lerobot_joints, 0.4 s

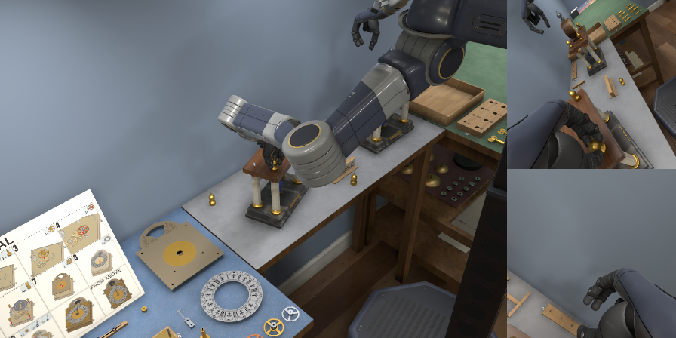R joints 75 85 -106 120 42 -62 70, 443 -281 1134, 0 -1 -100, 98 -18 1, 28, tips 15 25 125, 24 68 125, 6 68 125, -10 40 66, -21 39 59. L joints 69 71 -104 83 110 -65 -84, 423 257 1039, 1 0 -100, -2 100 0, 9, tips 15 -34 124, 25 -57 126, 5 -59 125, -10 -43 56, -22 -42 51. Torso joints 794. Base. Camera -210 1108 1889, 49 -60 -63, -80 -59 -7
{"right_j1.pos": 74.8, "right_j2.pos": 84.8, "right_j3.pos": -105.8, "right_j4.pos": 120.0, "right_j5.pos": 41.8, "right_j6.pos": -62.1, "right_j7.pos": 69.8, "right_grip.pos": 29, "right_thumb_x.pos": 14.7, "right_thumb_y.pos": 25.4, "right_thumb_z.pos": 124.7, "right_index_x.pos": 23.7, "right_index_y.pos": 67.9, "right_index_z.pos": 125.4, "right_middle_x.pos": 6.2, "right_middle_y.pos": 68.1, "right_middle_z.pos": 125.2, "right_ring_x.pos": -9.8, "right_ring_y.pos": 40.2, "right_ring_z.pos": 65.8, "right_little_x.pos": -21.3, "right_little_y.pos": 39.2, "right_little_z.pos": 59.2, "left_j1.pos": 69.1, "left_j2.pos": 70.7, "left_j3.pos": -103.9, "left_j4.pos": 83.2, "left_j5.pos": 109.9, "left_j6.pos": -65.4, "left_j7.pos": -83.6, "left_grip.pos": 10, "left_thumb_x.pos": 15.3, "left_thumb_y.pos": -33.8, "left_thumb_z.pos": 124.4, "left_index_x.pos": 25.0, "left_index_y.pos": -57.1, "left_index_z.pos": 126.1, "left_middle_x.pos": 5.4, "left_middle_y.pos": -58.7, "left_middle_z.pos": 125.3, "left_ring_x.pos": -10.4, "left_ring_y.pos": -43.2, "left_ring_z.pos": 55.9, "left_little_x.pos": -21.8, "left_little_y.pos": -41.6, "left_little_z.pos": 50.6, "t1.pos": 794.4, "forward.pos": 0.0, "left.pos": 0.0, "turn_left.pos": 0.0}

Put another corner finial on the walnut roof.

{"right_j1.pos": 75.0, "right_j2.pos": 84.7, "right_j3.pos": -106.0, "right_j4.pos": 120.0, "right_j5.pos": 41.6, "right_j6.pos": -62.0, "right_j7.pos": 69.8, "right_grip.pos": 29, "right_thumb_x.pos": 14.6, "right_thumb_y.pos": 25.5, "right_thumb_z.pos": 124.7, "right_index_x.pos": 23.7, "right_index_y.pos": 68.0, "right_index_z.pos": 125.4, "right_middle_x.pos": 5.7, "right_middle_y.pos": 68.4, "right_middle_z.pos": 125.1, "right_ring_x.pos": -9.8, "right_ring_y.pos": 40.2, "right_ring_z.pos": 66.1, "right_little_x.pos": -21.0, "right_little_y.pos": 39.1, "right_little_z.pos": 59.2, "left_j1.pos": 49.4, "left_j2.pos": 74.0, "left_j3.pos": -103.5, "left_j4.pos": 66.8, "left_j5.pos": 112.3, "left_j6.pos": -90.3, "left_j7.pos": -122.9, "left_grip.pos": 0, "left_thumb_x.pos": 17.1, "left_thumb_y.pos": -51.7, "left_thumb_z.pos": 118.5, "left_index_x.pos": 22.3, "left_index_y.pos": -47.4, "left_index_z.pos": 122.7, "left_middle_x.pos": 5.4, "left_middle_y.pos": -50.8, "left_middle_z.pos": 122.1, "left_ring_x.pos": -10.8, "left_ring_y.pos": -42.8, "left_ring_z.pos": 55.4, "left_little_x.pos": -21.1, "left_little_y.pos": -40.8, "left_little_z.pos": 51.3, "t1.pos": 795.5, "forward.pos": 0.0, "left.pos": 0.1, "turn_left.pos": 0.0}
